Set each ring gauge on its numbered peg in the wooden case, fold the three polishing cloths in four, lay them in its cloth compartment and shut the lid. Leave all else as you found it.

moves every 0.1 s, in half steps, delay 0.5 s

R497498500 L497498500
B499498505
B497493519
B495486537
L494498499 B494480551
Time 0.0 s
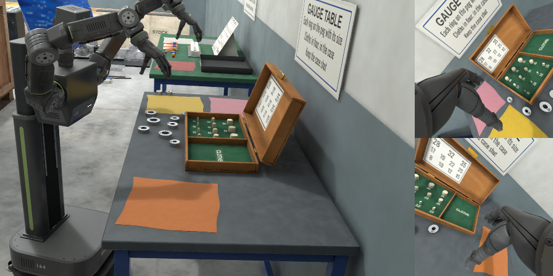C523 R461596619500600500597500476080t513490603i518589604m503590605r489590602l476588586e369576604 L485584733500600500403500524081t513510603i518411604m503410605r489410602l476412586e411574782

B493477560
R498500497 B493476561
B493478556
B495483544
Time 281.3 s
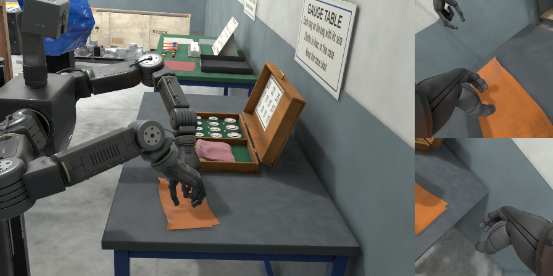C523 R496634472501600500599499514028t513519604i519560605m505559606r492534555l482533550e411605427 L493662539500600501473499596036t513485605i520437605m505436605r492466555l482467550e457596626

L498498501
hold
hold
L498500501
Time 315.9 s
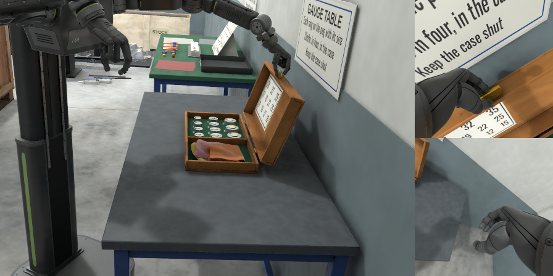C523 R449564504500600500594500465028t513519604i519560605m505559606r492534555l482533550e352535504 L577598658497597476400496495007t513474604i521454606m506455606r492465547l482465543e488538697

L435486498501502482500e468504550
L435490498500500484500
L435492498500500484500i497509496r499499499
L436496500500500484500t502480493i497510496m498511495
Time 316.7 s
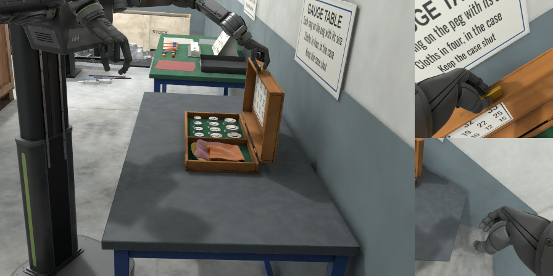C523 R449564504500600500594500465028t513519604i519560605m505559606r492534555l482533550e352535504 L557595657517596477402517495003t513471604i521455605m506456605r492465547l482465543e476536719

L438508498500500484500
L439510500500502484500
L439512500500502484500
L439514500500500484500
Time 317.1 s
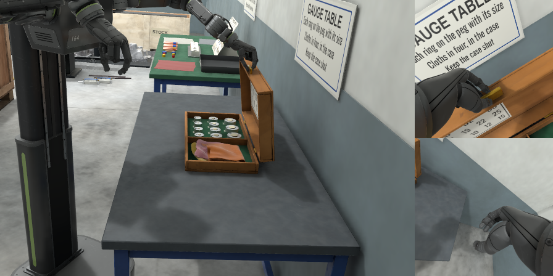C523 R449564504500600500594500465028t513519604i519560605m505559606r492534555l482533550e352535504 L547595656528593477404527495003t513472604i520456605m501457606r491464547l482465543e471539726

L439516500500500484500
L440518499500500484500
L440520499500500484500
L440522499500500484500t501479491
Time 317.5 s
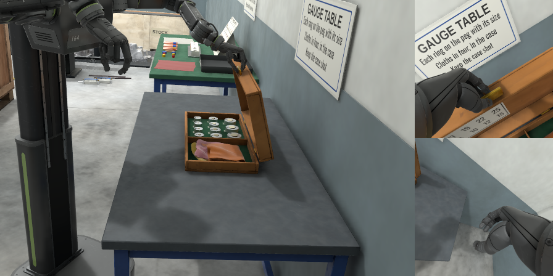C523 R449564504500600500594500465028t513519604i519560605m505559606r492534555l482533550e352535504 L537597656537590477407537496003t513472604i520456605m503457606r491464547l482465543e467542730

L443524499502500486500
L446522499500500487500
L453520499499500488500e502524496
L464516500500500490500
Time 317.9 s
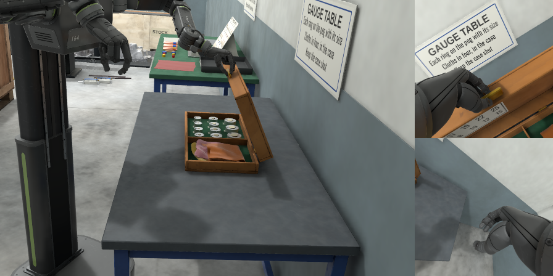C523 R449564504500600500594500465028t513519604i519560605m505559606r492534555l482533550e352535504 L527600656546586478411546496003t513472604i520456605m503457606r491464547l482465543e465544732

L474510503
L484502502
hold
hold
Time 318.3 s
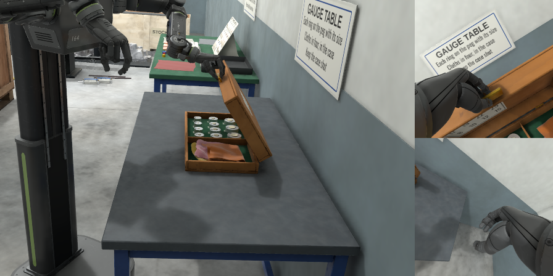C523 R449564504500600500594500465028t513519604i519560605m505559606r492534555l482533550e352535504 L518605655553582478416554496003t512472604i520457605m503457605r491464547l482465543e465547731

hold
L492500503500500500500
L488504504
L480510503500500497500
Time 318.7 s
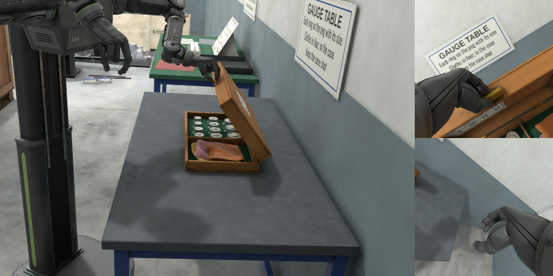C523 R449564504500600500594500465028t513519604i519560605m505559606r492534555l482533550e352535504 L515607655556580478418557496003t512473604i520457605m503457605r491464547l482465543e465550731

L474514503499500493500
L470518504501500492500t500478491e499528493
L467520500501502492500e484546502
L467522500501500492500e467564513
L464526503501500492500e457572514
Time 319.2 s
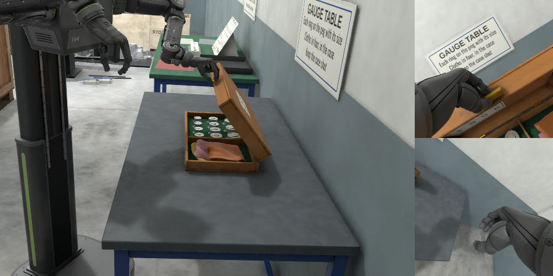C523 R448564504500600500594500465028t513519604i519560605m505559606r492534555l482533550e352535504 L514608655557580478418557496003t512473604i520457605m503457605r491464547l482465543e465550731

L462528504501500492500e453570512
L461532503501500492500e455564508
L462532504499500493500e455558505
L462534504499500493500e460554501
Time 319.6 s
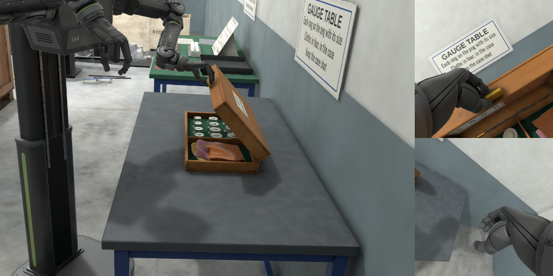C523 R449564504500600500594500465028t513519604i519560605m505559606r492534555l482533550e352535504 L510611655560577478421561497003t511473604i520457605m503457605r491464547l482465543e465555730

L464536503499500493500e462550500
L464536503501500494500e465546497
L467538503501500494500e465544495
L467538503501500494500i498506497e467542493
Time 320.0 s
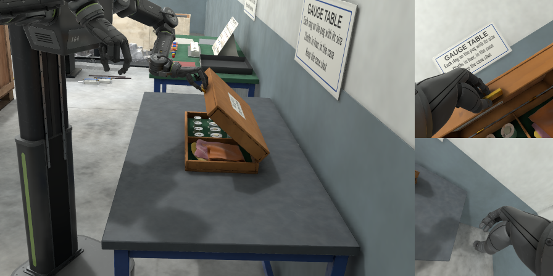C523 R449564504500600500594500465028t513519604i519560605m505559606r492534555l482533550e352535504 L504617654564573479424565497003t511473604i520458605m503457605r491464547l482465543e458567732

L468540502499500493500e465540492
L470540504501500494500e463540491
L470542504501500494500i499504498e458540492
L471542502501500494500e457540491
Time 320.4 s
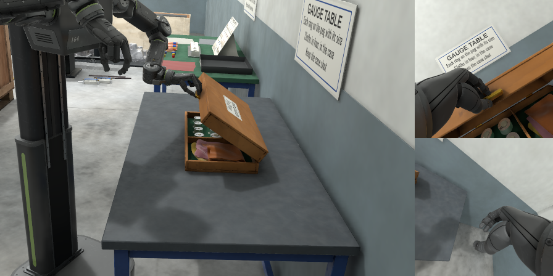C523 R449564504500600500594500465028t513519604i519560605m505559606r492534555l482533550e352535504 L499623654568570478427569497003t511474605i520458604m503457605r491464547l482465543e451576732

L472542504501500494500e456538489
L475544504499500496500e454536488
L477544503500500497500e453534486
L480540503500500497500e453532486
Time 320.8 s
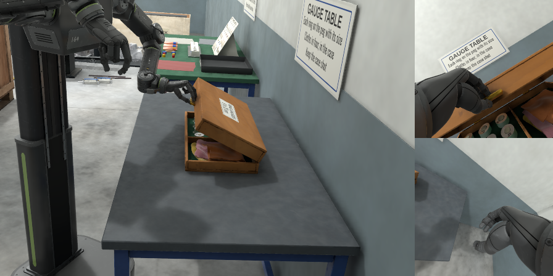C523 R449564504500600500594500465028t513519604i519560605m505559606r492534555l482533550e352535504 L494630654571567479431572497004t511474605i519459604m503457605r491464547l482465543e445584731

L482534504e457526488
L488526504500500500500e467520490
L491518505e478512495
hold
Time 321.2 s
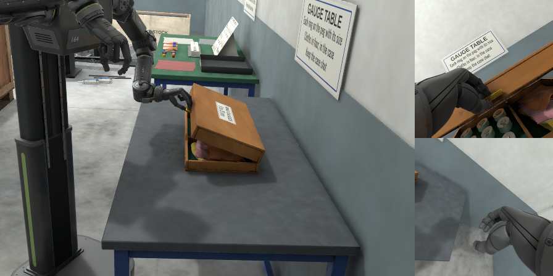C523 R448564504500600500594500465028t513519604i519560605m505559606r492534555l482533550e352535504 L491638654575563479435576497005t511475605i519458604m503456605r491464547l482465543e437591729

hold
hold
Lt503475490i499503499m501514492
L498502507
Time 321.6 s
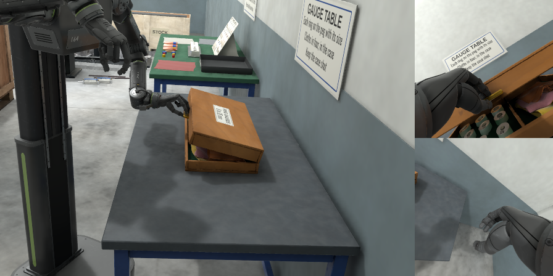C523 R448564504500600500594499465028t513519604i519560605m505559606r492534555l482533550e352535504 L488643654576561479437578498006t510475605i519458604m503455606r491464547l482465543e429596727

L498502507498502507500m501513493e492498503
L498504504t501475490m499510495
L495506504e482504499
L497496502500500500500i500503499m500512494e503500500
L500494503498500501500m498510496
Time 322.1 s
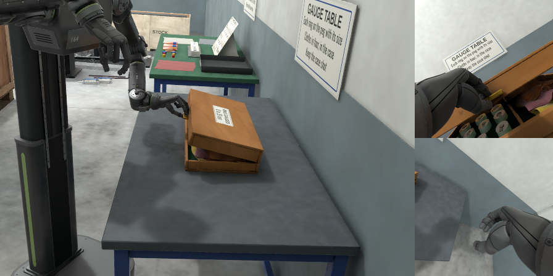C523 R448564504500600500594499465028t513519604i519560605m505559606r492534555l482533550e352535504 L488644654577561480437578497006t511475605i519458604m505455606r491464547l482465543e428597726

hold
hold
hold
hold
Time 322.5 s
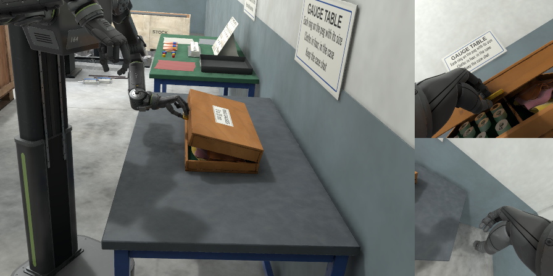C523 R448564503500600500594499465028t513519604i519560605m505559606r492534555l482533550e352535504 L488645654576562479436577497006t511475605i518458604m507455606r491464547l482465543e426597726

hold
L498500504t503475490m497510495
L498502504e488500501
L498506504e482504499
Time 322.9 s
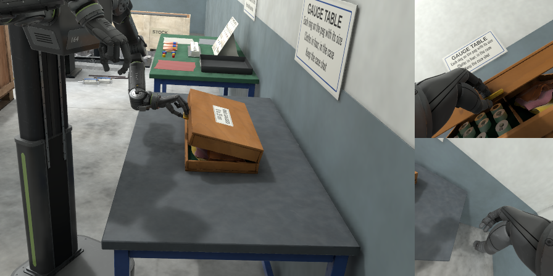C523 R448564504500600500594499465028t513519604i519560605m505559606r492534555l482533550e353535504 L488644654576561479437577497006t511474605i519457605m508455606r491464547l482465543e427597727

L495508504e479506496
L495510504m497511495e481508495
L495512504501500502500e481508495
L495512504e479510493
L495514504500500500500t504474490i500503499m497512494e481508492
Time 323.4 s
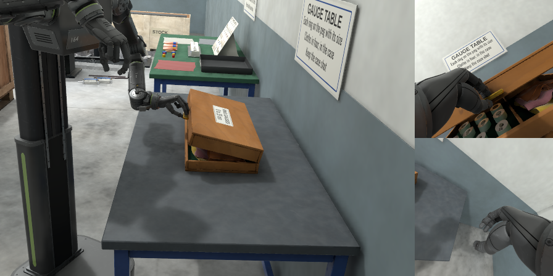C523 R448564504500600500594499465028t513519604i519560605m505559606r492534555l482533550e353535504 L488644654576562478436577497006t512474605i519457605m507455606r491464547l482465543e426597727

L495514507e487508493
L495514507m499513493
L496516508t506473489i499501499m503515491
L496514508500500503500
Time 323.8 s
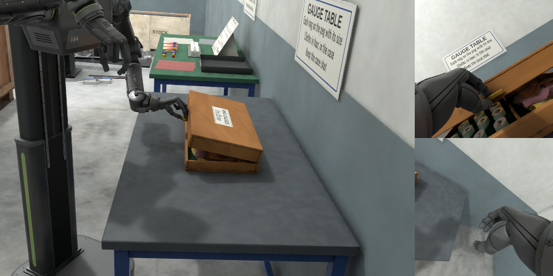C523 R448564504500600500594499465028t513519604i519560605m505559606r492534555l482533550e353535504 L487646654576561478437577497006t511475605i519457605m507455606r491464547l482465543e423598725

L495514504498500501500m500513493
L496514501500500500500
L496514501
L496512501t501473489i500501500m496511495
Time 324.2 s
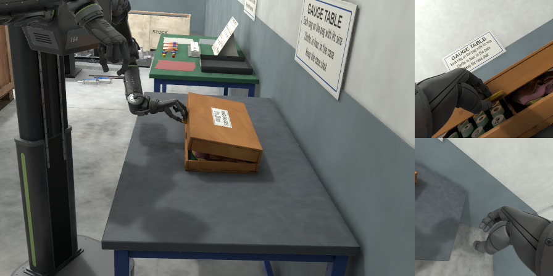C523 R448564503500600500594499465028t513519604i519560605m505559606r492534555l482533550e353535504 L487649654577560479438578497007t511476605i520459604m503455606r491464547l482465543e420600724

L496512501
L497512502498500501500
L498514507t505473489m500515492
L499514508498500501500
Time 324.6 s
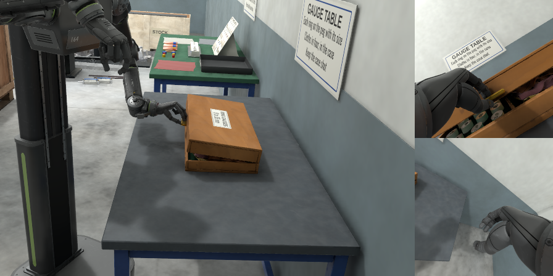C523 R448564504500600500594499465028t513519604i519560605m505559606r492534555l482533550e353535504 L486652655578559479439579497007t514476605i519458604m508455605r491464547l482465543e419602722

L499514508
L497514502m498514493
L496512501500500500500e487508490
L496512501m497512494e483508488
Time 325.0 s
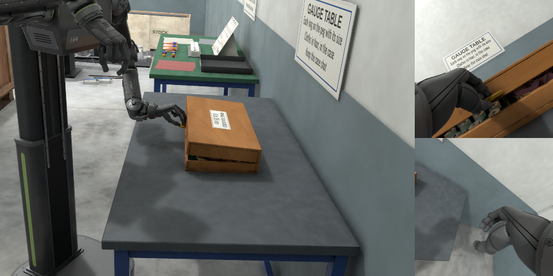C523 R448564503501600500594499465028t513519604i519560605m505559606r492534555l482533550e353535504 L486653653578559478439579498008t509476605i519458604m502454606r491464547l482465543e419602721

L496512501e481508489
L496512501
L496510501
L498508501
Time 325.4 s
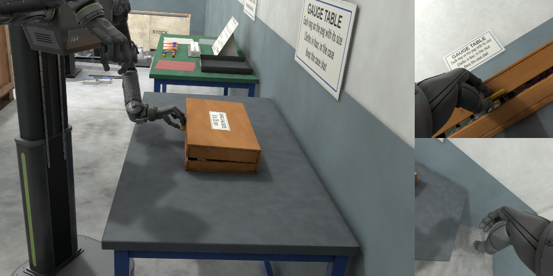C523 R448564504500600500594499465028t513519604i519560605m505559606r492534555l482533550e353535504 L486656655578558478440580497008t514476605i519458605m508455605r491464547l482465543e419603720

L498504501
hold
L498502501500500503500i500501500m496514494
hold
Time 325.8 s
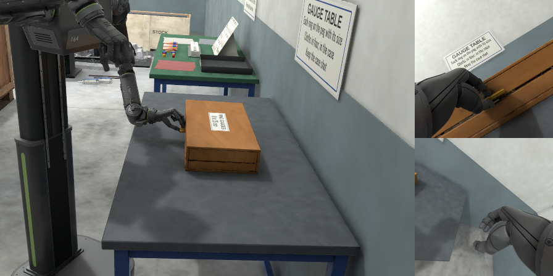C523 R448564504500600500594499465028t513519604i519560605m505559606r492534555l482533550e353535504 L485659655579558479441580497008t513476605i519457605m508454605r491464547l482465543e416605718

hold
hold
L498498501500500500500
Lm496516492
hold
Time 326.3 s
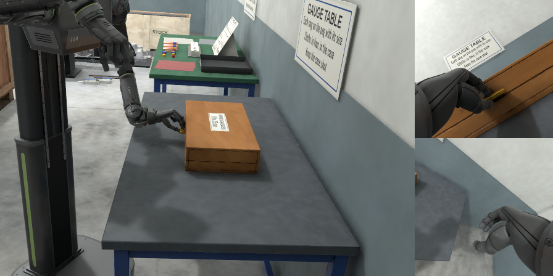C523 R448564504500600500594499465028t513519604i519560605m505559606r492534555l482533550e353535504 L485659655579557479441581497008t513476605i519457605m508454606r491464547l482465543e416605717

hold
hold
hold
L498498504500500500500
hold
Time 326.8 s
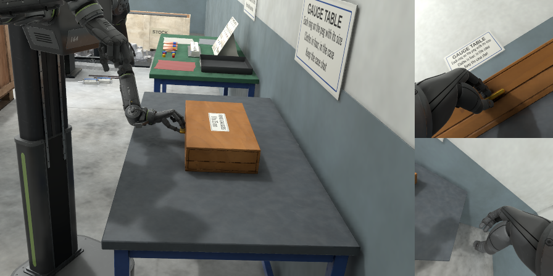C523 R448564504500600500594499465028t513519604i519560605m505559606r492534555l482533550e353535504 L485659655579557479441581498008t513476605i519457605m508453606r491464547l482465543e416606717

hold
hold
Rt500498500i500501500m500502500 L500500503t503478492m498514493
Rt500492500i500507500m500508500 L500502503498500504500t501491498i500501500m499505498
Rt500487500i500513500m500513500 L500502503t499500500i500499500m500499500
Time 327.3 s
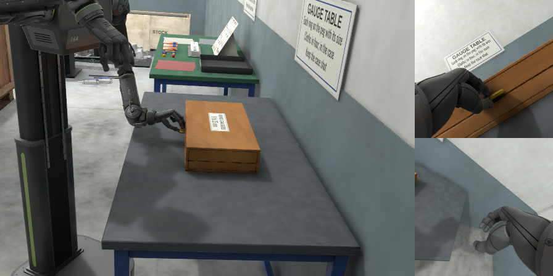C523 R448564504500600500594499465028t513519604i519560605m505559606r492534555l482533550e353535504 L485659654580557479442581498008t513475605i519457605m506453607r491464547l482465543e416606717

Rt500483500i500516500m500516500 L501502502498500504500t499501500i500499500
Rt500482500i500517500m500517500 Lt500502500i500498500m500498500
Rt500482499i500516499m500518500 Lt500502500i500497500m500497500
Lt500504499i500493500m500493500r500500501l500500501
Ri500506498m500507499 Lt500507499i500486500m499486499r500501503l500500502
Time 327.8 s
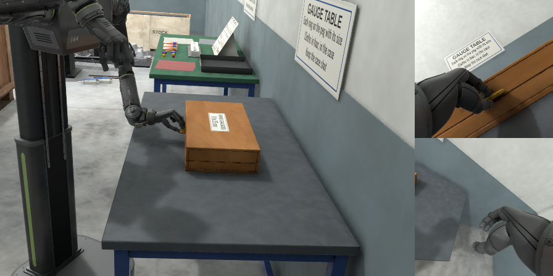C523 R448564504500600500594499465036t513515605i520564606m505564606r492534555l482533550e353535504 L485659654579557479441581498009t513476605i520456605m507453607r491464547l482465543e416606717

Lt500511499i500484500m499481498l500501502
Lt500514500i500482500m499472498r500502505l501502505
Lt500516500i500480500m498465498r500500503l500501503
Lt500517500i500474499m497462497r500500503l500500503
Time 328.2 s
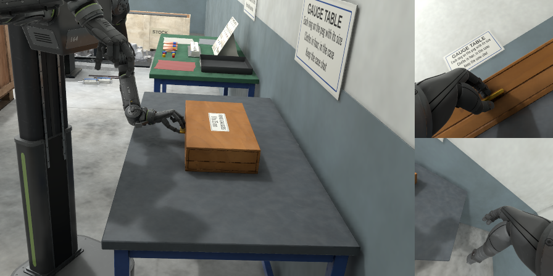C523 R448564504500600500594499465080t513493604i520586605m506586606r492534555l482533550e353535504 L485659654579558479440580497013t513478605i520454605m507452606r491464547l482465543e416605717

Lt500516499i500470496m495462494l500500501
Lt500512499i500469493m495463494r500500502l501500501
Li499474491m496469494l501500501
Lm496478496
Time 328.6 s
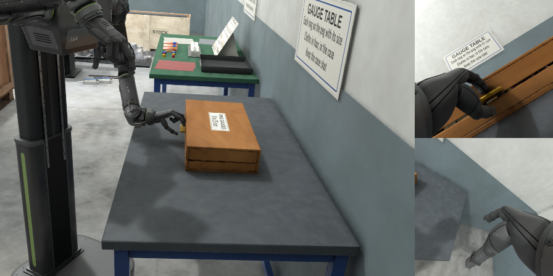C523 R448564504501600500594499465080t513490603i519586605m506590605r492534555l482533550e353535504 L484660654579558479440580498040t513491605i520437605m506439602r491466551l482467547e415606717

Li499497498m495483499r500500501l500500501
Li501508505m495486501
Li501510506m494491503r500501501
Li501509505m493498505
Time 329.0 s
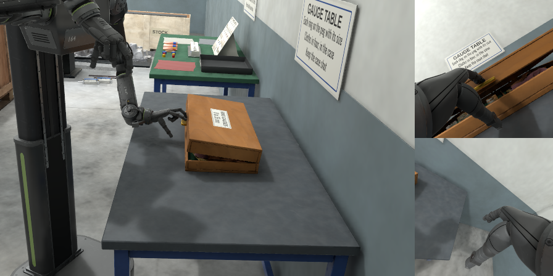C523 R446564504501600500594499465080t513490603i519586605m506590605r492534555l482533550e353535504 L481659654580556479442581498081t512510604i520409603m505407598r491465554l482467549e415605717

Li500512505m493499505
Li500510504m493501505
Li500508503m493501504
L522508503m493500502
